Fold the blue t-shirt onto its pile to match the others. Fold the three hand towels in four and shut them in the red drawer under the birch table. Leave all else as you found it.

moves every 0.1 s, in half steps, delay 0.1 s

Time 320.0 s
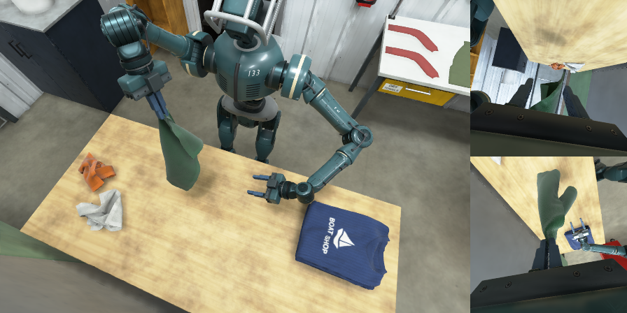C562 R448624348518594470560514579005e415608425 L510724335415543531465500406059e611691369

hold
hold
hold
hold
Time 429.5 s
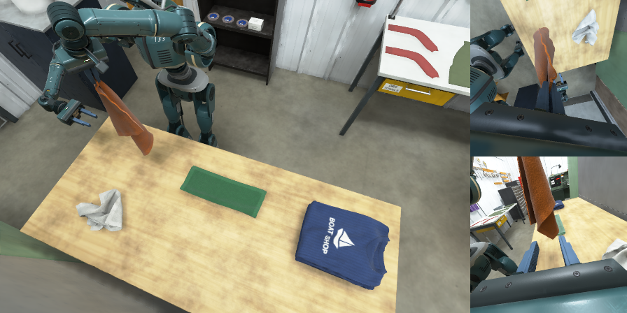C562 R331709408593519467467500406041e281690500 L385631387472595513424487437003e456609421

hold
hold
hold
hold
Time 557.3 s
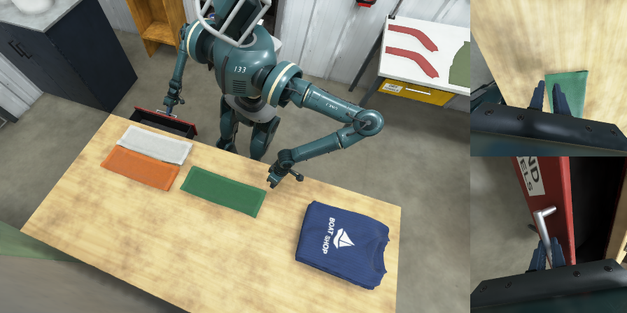C562 R378804488462580453471442424012e430702549 L537756346488598487436482425017e605660364

R509502522505502497500
R510502526507502497500
R512502526507502497500
R514502529507500497500
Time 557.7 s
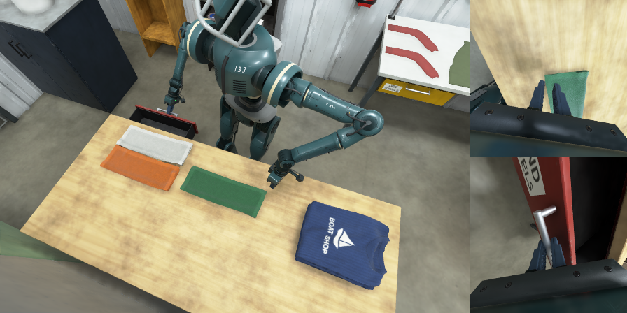C562 R380804491463582456470445422012e431700550 L538756346488598487436482425017e605660364

R512502528507500495500e507488509
R513502531507500495500e505490507
R513502531507502495500e505488507
R514502529507502497500e501486506
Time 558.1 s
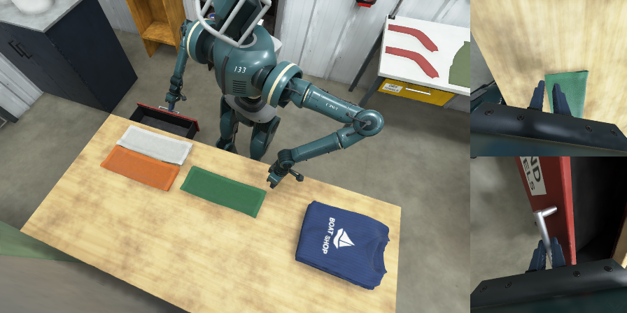C562 R382804496465584459470448420012e432698552 L537756346488598487436482425017e605660364

R512502528507502495500e501486506
R514502529507502495500e501486506
R513502531507502495500e501486506
R513502531507502495500
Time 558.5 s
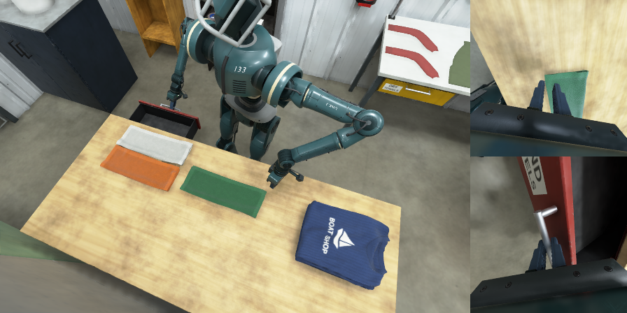C562 R383804501466586462469452418012e433695553 L537756346488598487436482425017e605660364

R514502529507502495500
R514502529507502495500
R513502531509500495500
R513502531509500495500
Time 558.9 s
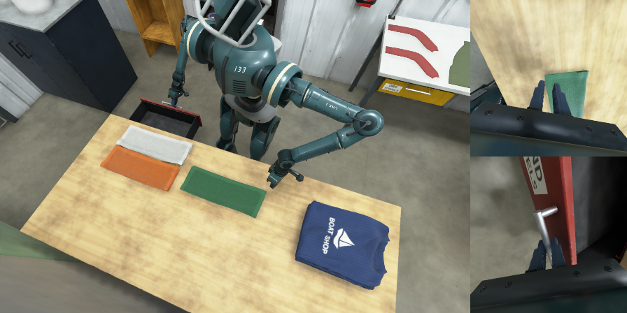C562 R385804506467588465468455417012e434693554 L537756346488598487436482425017e605660364

R514502529507502495500
R514502529507502495500
R513502531509502495500
R514504529509502495500
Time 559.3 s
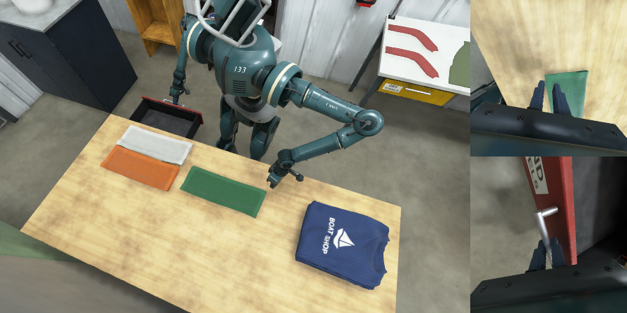C562 R387804511468590469468459415012e434691555 L537756346488598487436482425017e605660364

R512504526507502495500
R511504522
R509504518505502495500e506498503
hold
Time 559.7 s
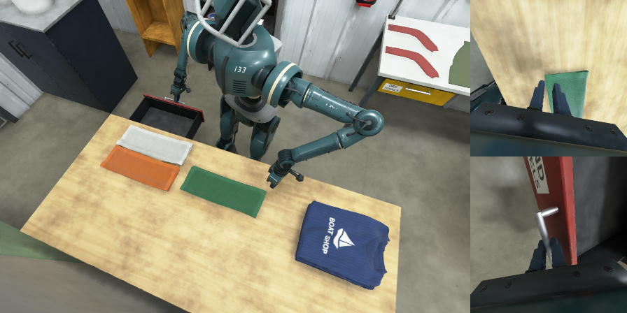C562 R389804516469591472467462414012e434689556 L538756346488598487436482425017e605660364

hold
hold
hold
R505504509
R506504513e516504503
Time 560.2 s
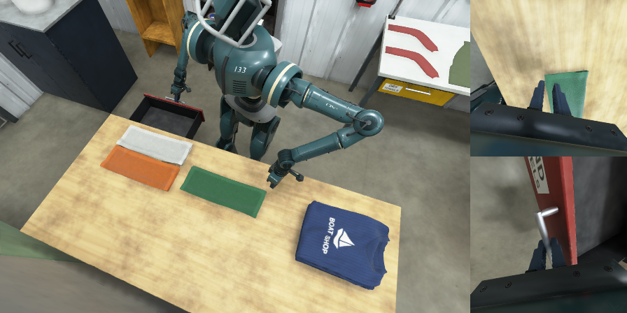C562 R389804516470591473467463413012e436690556 L538756346488598487436482425017e605660364

R506504515505502497500e526508504
R507504517e526512502
R507504517e524510502
R507504517505502497500e524508502
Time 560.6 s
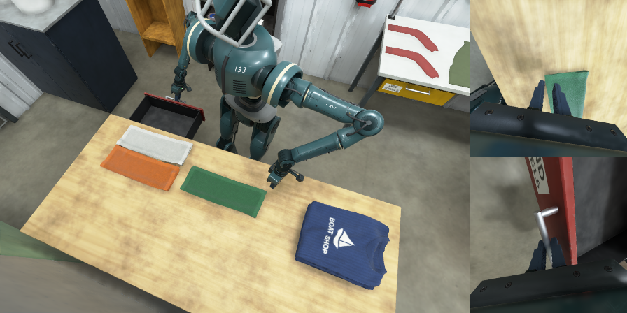C562 R390804518471592473467464413012e439691557 L538756346488598487436482425017e605660364

R505504517e524508502
R505504517e522508502
R507504519504502499500e520506501
R505504519e520506501
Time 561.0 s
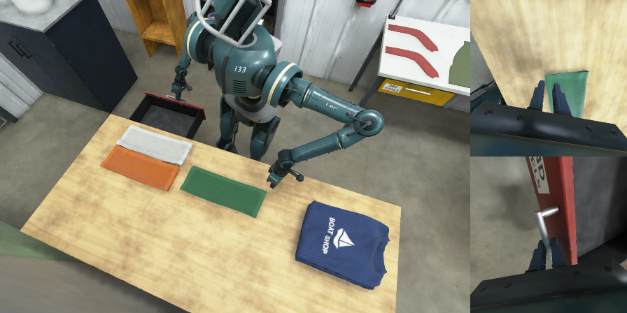C562 R391804520471592474467465412012e443692557 L538756346488598487436482425017e605660364

R505504519505502497500e522508502
R505504519e520512499
R505504517505502497500
R505504517
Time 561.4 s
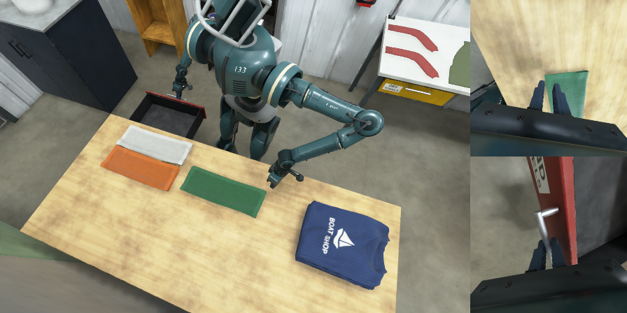C562 R392804523472593476466467412012e447693557 L538756346488598487436482425017e605660364

R505504517e516504501
R505504519504502499500e520510499
R505504519e518508499
R505504519504502499500e516508499
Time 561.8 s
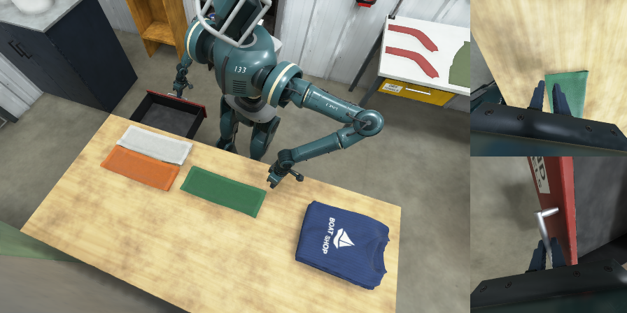C562 R393804525472593477466468411012e449693558 L538756346488598487436482425017e605660364

R505504519505502497500e516508499
R505504519e514508498
R503504517e512506498
R503504517504502499500e512506498
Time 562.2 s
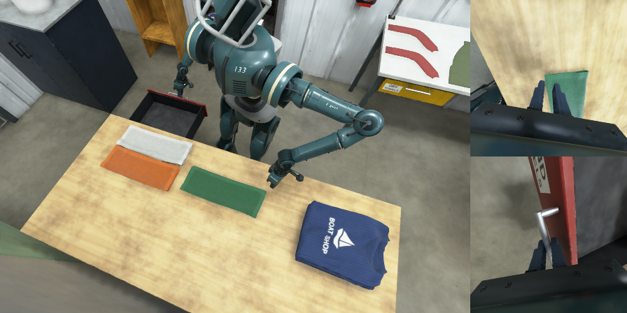C562 R394804528473594478466469411012e452694558 L538756346488598487436482425017e605660364

R503506517e512506498
R503506519505502497500e512506498
R505506521e512506498
R503506519e511506498
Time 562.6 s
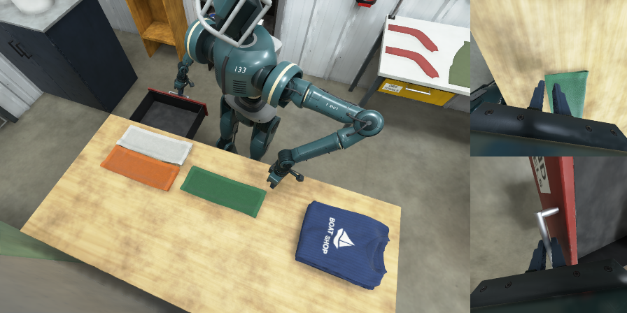C562 R395804530473594480466471411012e455695557 L538756346488598487436482425017e605660364

R503506519504502499500e509506497
R503506519e509506497
R503506519505502497500e509506497
R503506519e509506497
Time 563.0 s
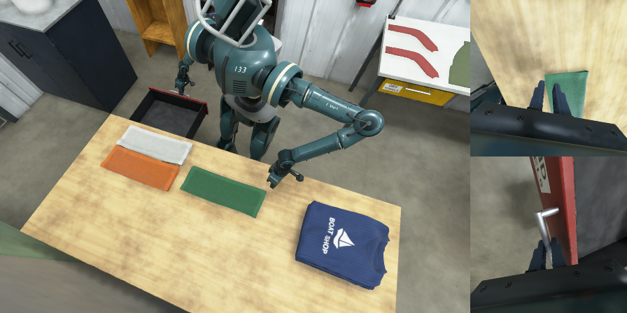C562 R396804532473594480466472410012e457695557 L538756346488598487436482425017e605660364

R503506519505502497500e509506497
R503506519e508502499
R503506519504502499500e506504499
R503506519e509506497
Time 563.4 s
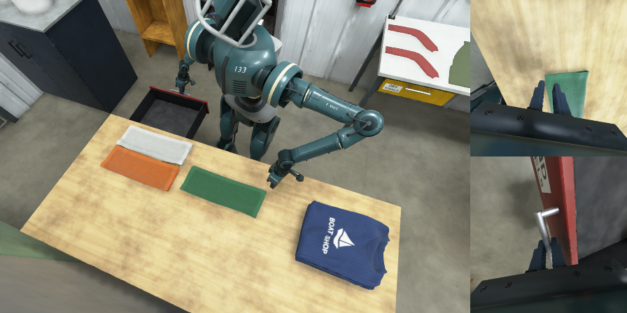C562 R397804534474595482466473410012e459695557 L538756346488598487436482425017e605660364

R503506519504502499500e509506497
R503506519e507506497
R503506519505502497500e507506497
R503506519e507506497
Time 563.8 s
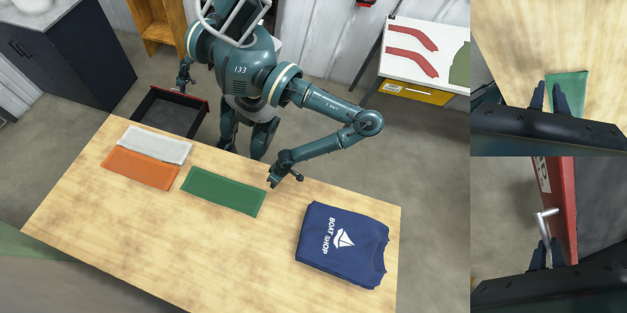C562 R398804537474595483465475410012e460696557 L538756346488598487436482425017e605660364

R503506519e502504498
R503506519504502499500e504504499
R503506519e507506497
R501506518505502497500e507506497
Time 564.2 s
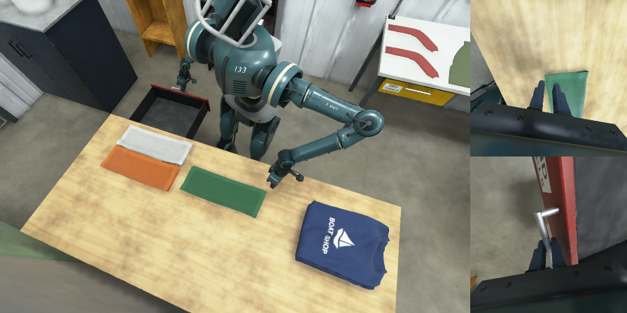C562 R399804539475596485465476409012e462696557 L538756346488598487436482425017e605660364

R501506516
R500506510502502498500
R499506508
hold
hold
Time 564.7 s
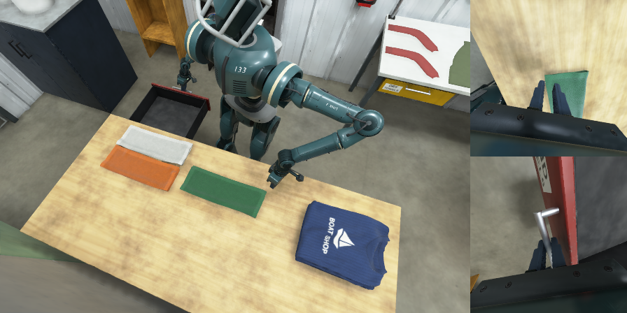C562 R399804541475596486465477409012e463696556 L538756346488598487436482425017e605660364

R500502500500500500500
hold
hold
hold
R500500500
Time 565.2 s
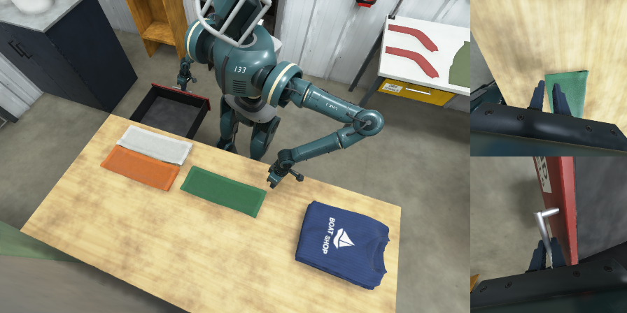C562 R399804541475596486465477409012e463696557 L538756346488598487436482425017e605660364

hold
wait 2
R500500500500500500516
hold
hold
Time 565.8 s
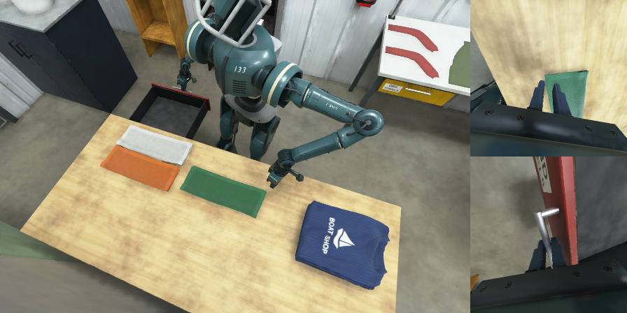C562 R399804541475596486465477409016e463696556 L537756346488598487436482425017e605660364

hold
hold
hold
R503490507500502500500e528512492
R506476511e551516486
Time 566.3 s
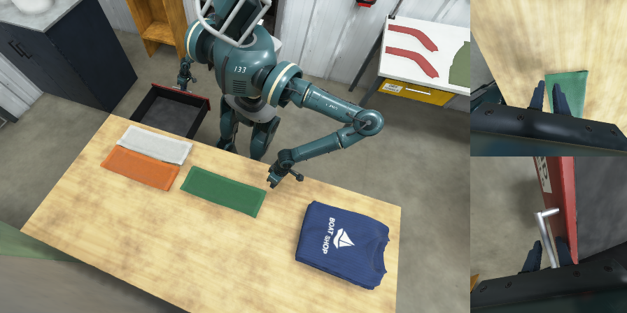C562 R399804541476596486465477409028e463696556 L538756346488598487436482425017e605660364

R512456512e568514481
R515442510502502498500e570510479
R510434504501506496500e560506481
R501432496499512494504e539506484
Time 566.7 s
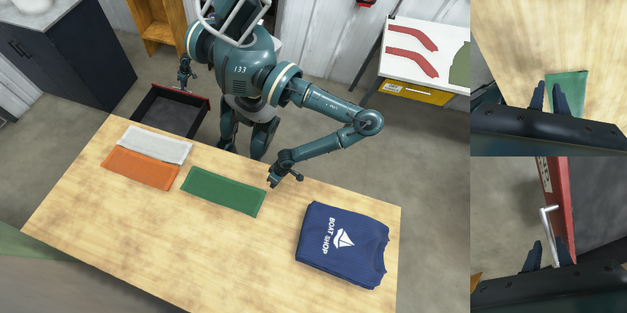C562 R402796543476596486464478409028e476699553 L537756346488598487436482425017e605660364

R485434479498520489500e517520482
R472440461496524485505e497540479
R461444443497526483500e478562472
R454448432497528483500e461572467
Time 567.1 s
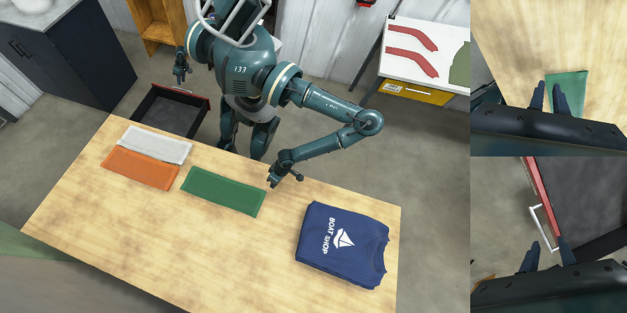C562 R399782539481597487451480415035e481703549 L538756346488598487436482425017e605660364

R450450423496528485500e439562476
R451456417496528485505e423542488
R455462416497528483500e416532491 L500500500
R461466417496528485500e419528487
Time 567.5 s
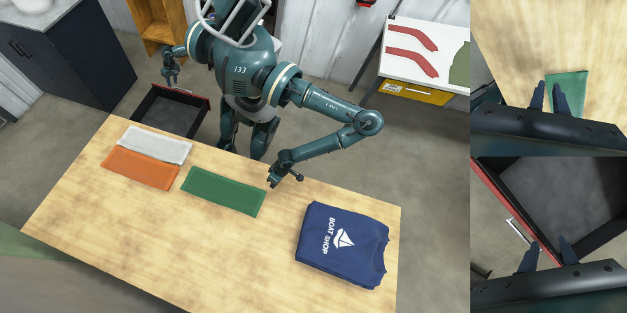C562 R390771523490599488433484427040e469715544 L538756346488598487436482425017e605660364

R466470420498528489500e430526481
R472474421499528494503e439526474
R477478419501528496500e443524475
R479478416501528496500e435508486
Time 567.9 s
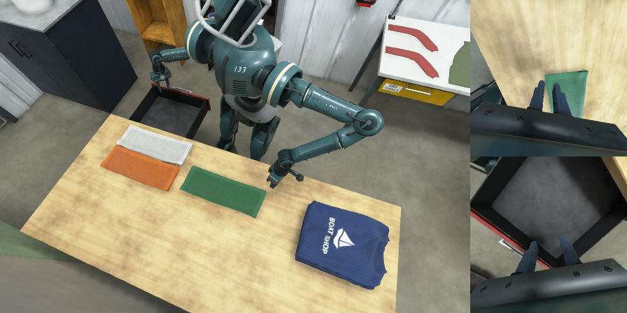C562 R382765506496599488418490443043e454721540 L538756346488598487436482425017e605660364

R482478412501530496500e428492496
R484480412501530496503e424486494
R486482411499530496500e421484489
R488482409499528496500e418484481
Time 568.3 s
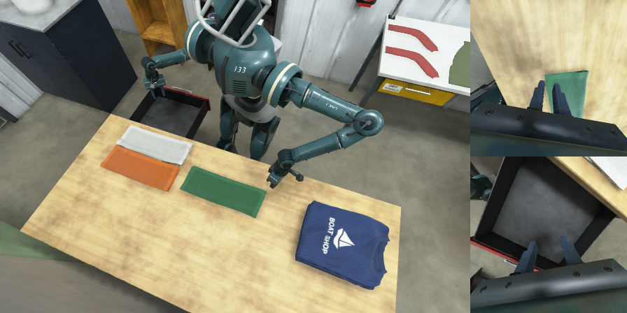C562 R378760488496600491408493461046e439721538 L538756346488598487436482425017e605660364

R491484407499528496500e417482475
R491486407501530496503e416482466
R492490410501530496500e420480459
R492494410499530496500e430492446
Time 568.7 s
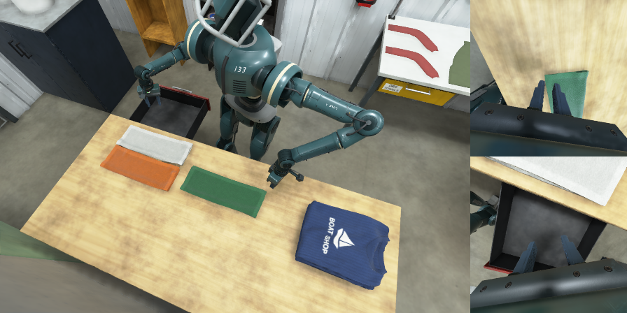C562 R376757469497600493402496481049e421717532 L538756346488598487436482425017e605660364

R492498410499530496500e435496437
R494502410501528496500e447508425
R495506404503530496500e453510415
R500512399503530496500e460510408
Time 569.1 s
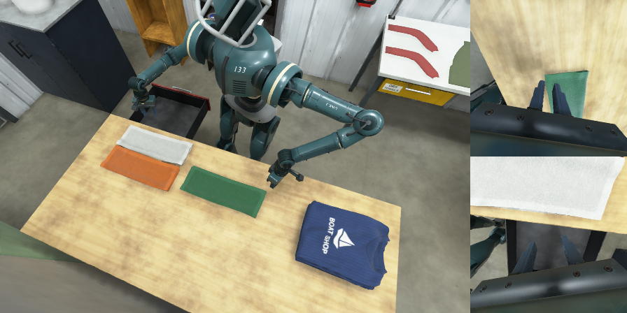C562 R374756450498600495400498503049e407716519 L538756346488598487436482425017e605660364

R502518399503530496500e469512406
R504526410503528496500e480512412
R504532424502526498500e487508427
R503538442502522498500e499510441
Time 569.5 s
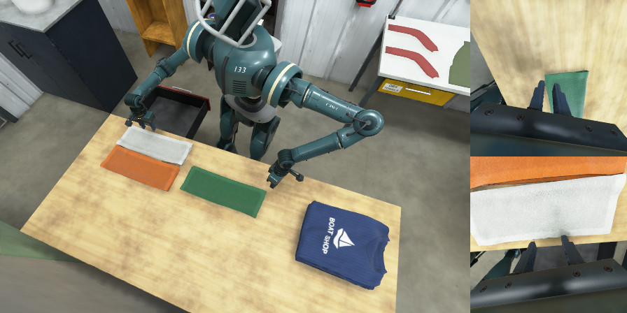C562 R374760430500600498403501524049e400719500 L538756346488598487436482425017e605661364

R502550462502514500500
R502560476
R500556486
R501542492
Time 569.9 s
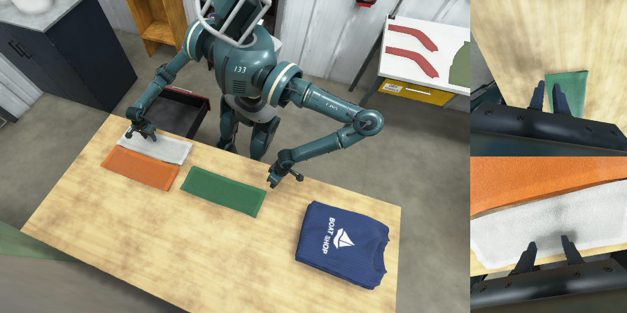C562 R375770420501600500406501535049e401721490 L538756346488598487436482425017e605660364

R500520498
hold
R500500500
hold
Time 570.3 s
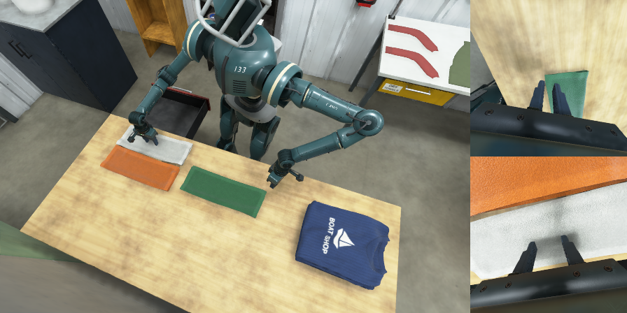C562 R375776419500600500406500535049e403722489 L538756346488598487436482425017e605660364

hold
R500506500
R500512500500498500500
R502514500
R502514500
R500510500
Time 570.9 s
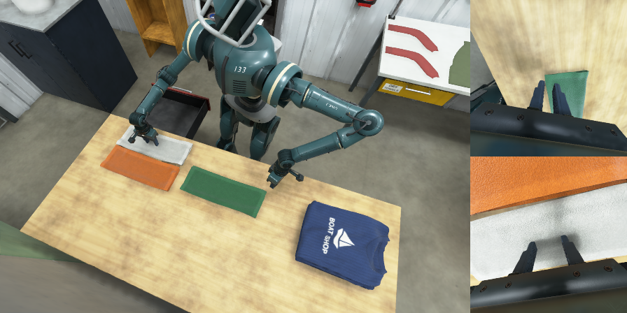C562 R375778419500600500406501534049e403723489 L538756346488598487436482425017e605660364

hold
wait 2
R500500500
R500504500
R500508500
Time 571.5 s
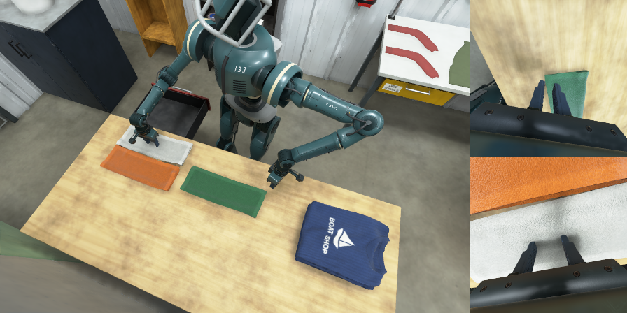C562 R375779419500600500406501534049e403723489 L538756346488598487436482425017e605660364

R500508500
R500508500
R500508500
R500508500
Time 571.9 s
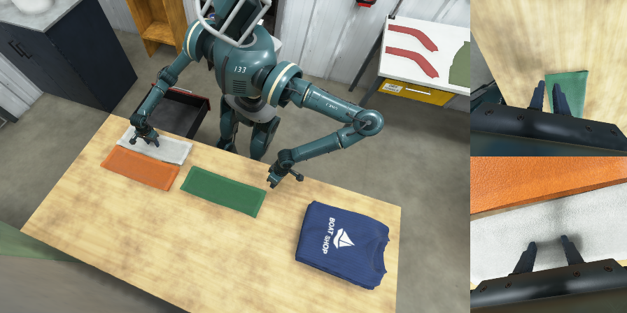C562 R375780419500600500406500534049e404723489 L538756346488598487436482425017e605660364

R500508500
R500508500
hold
hold
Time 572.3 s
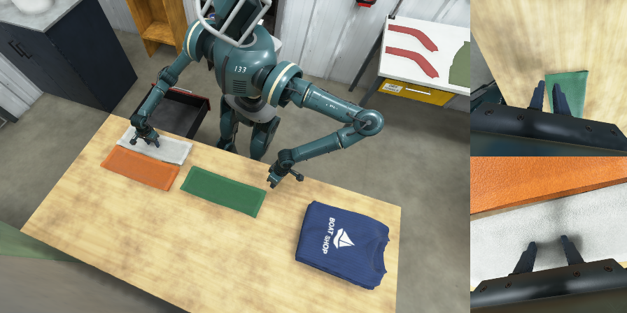C562 R375781419500600500406500534049e404724488 L538756346488598487436482425017e605660364

hold
R500506500500500500494
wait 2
R502508502
R502508502500500500493
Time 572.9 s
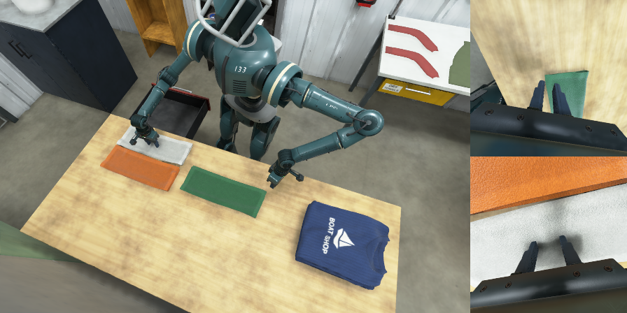C562 R375781419500600500406500534044e404724488 L538756346488598487436482425017e605660364

hold
R500506502
hold
R500508502502500500493
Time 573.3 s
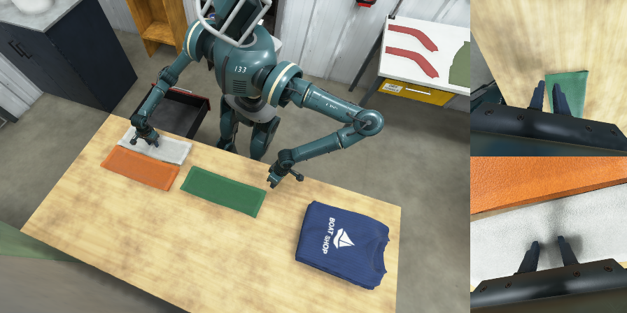C562 R375781419500600499406500534037e404724489 L538756346488598487436482425017e605660364

hold
hold
hold
R502508502500500498494
hold
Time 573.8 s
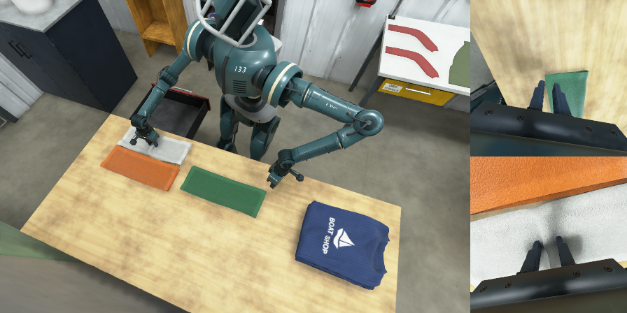C562 R375781419500600500406500534031e404724488 L538756346488598487436482425017e605660364

hold
hold
R500508502500500500493
hold
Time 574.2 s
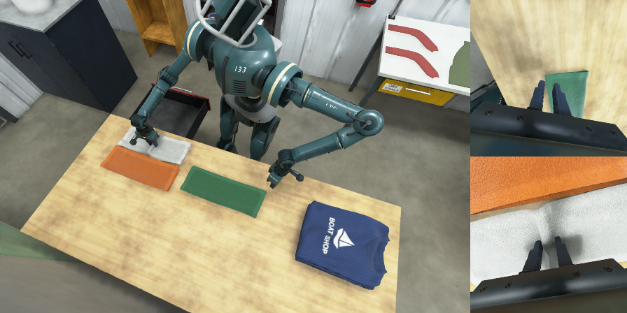C562 R375781419500600499406500534022e404724488 L538756346488598487436482425017e605660364

hold
hold
R502506502502500500492
hold
R500508502
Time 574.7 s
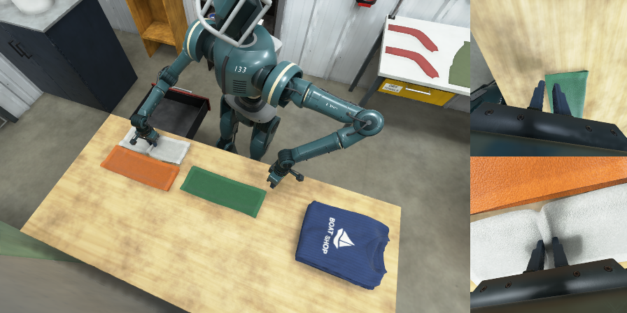C562 R375781419500600499406500534016e404724489 L538756346488598487436482425017e605660364

hold
R500508502500500498492
R500508502500500498492
R502508502500500500494
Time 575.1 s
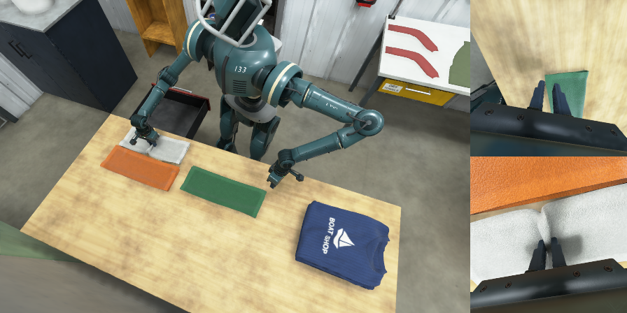C562 R375781419500600499406500534013e404724488 L538756346488598487436482425017e605660364

R502508502500500500494
R502508502502500500494
hold
hold
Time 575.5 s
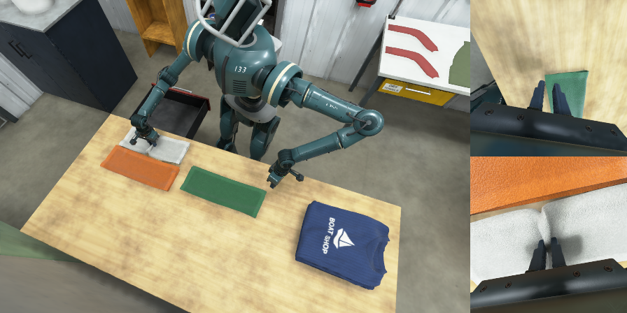C562 R375781419500600500406500535012e404724489 L538756346488598487436482425017e605660364

R502508502500498498500
hold
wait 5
R500498500
R502492502
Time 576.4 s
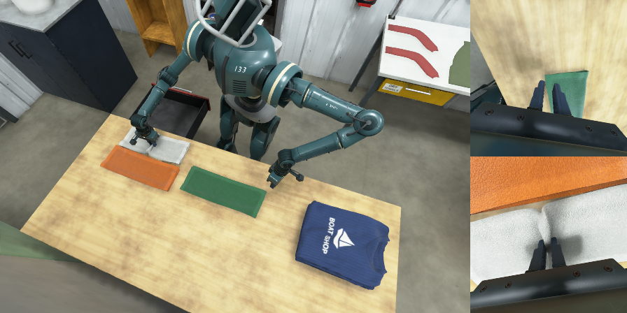C562 R375781419500600499406500534012e404723488 L538756346488598487436482425017e605660364

R502480502
R500468502
R498456500
R500452500500502500500
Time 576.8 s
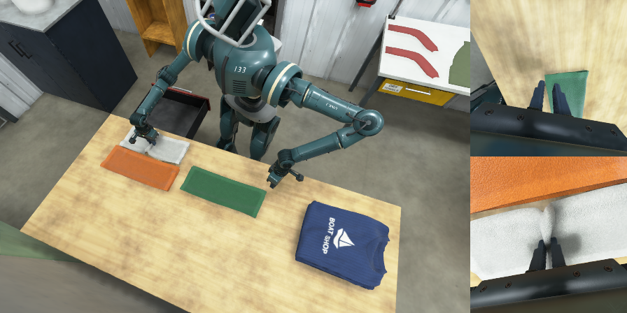C562 R375777419500600500406500534012e403722489 L538756346488598487436482425017e605660364

R500450498
R500450498
R500450500502500500500
R500450500
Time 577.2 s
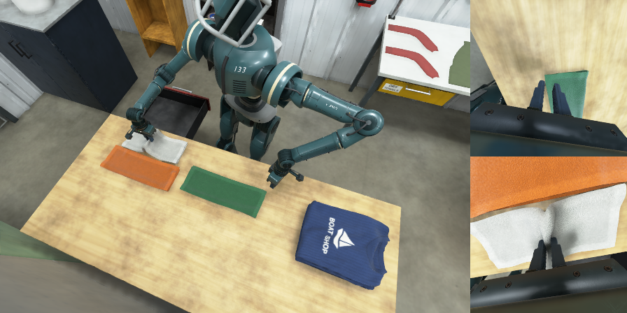C562 R375767419500600500406500534012e400720490 L538756346488598487436482425017e605660364

R498450500e477474502
R500450502e471464505
R500450502e470462507
R502450502e473462506
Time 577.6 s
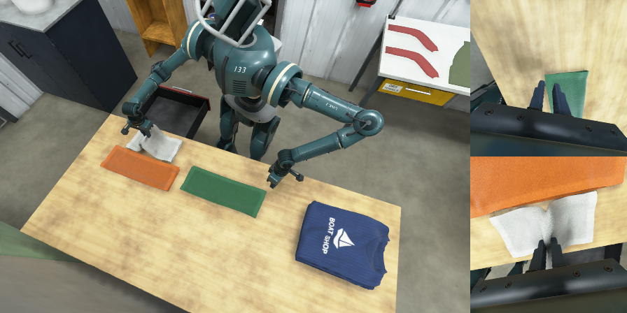C562 R375756419500600500406499534012e396715490 L538756346488598487436482425017e605660364

R502452502500500498500e475462506
R501450504e477462506
R501452504e479462507
R501450504e479460507
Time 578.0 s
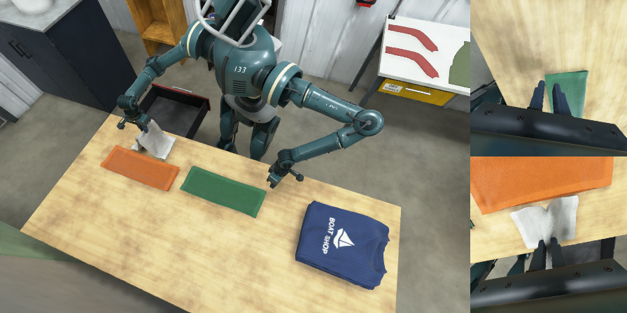C562 R375746420500600500406500534012e390707491 L538756346488598487436482425017e605660364

R501452504e481460507
R501452506e481460505
R499450508e483460507
R496452512e484460510
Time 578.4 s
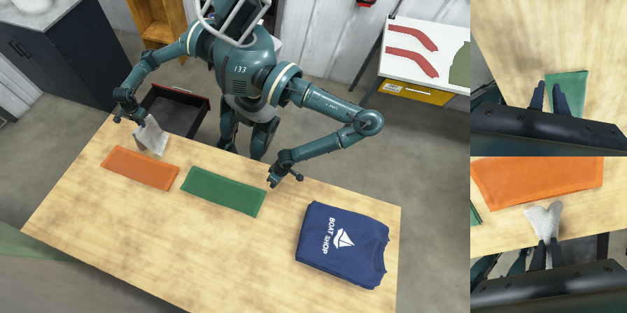C562 R376735421500600500406500534012e386698493 L538756346488598487436482425017e605660364

R496458512e486458512
R494464511e490464513
R494472509e492472509
R497482508e495480507
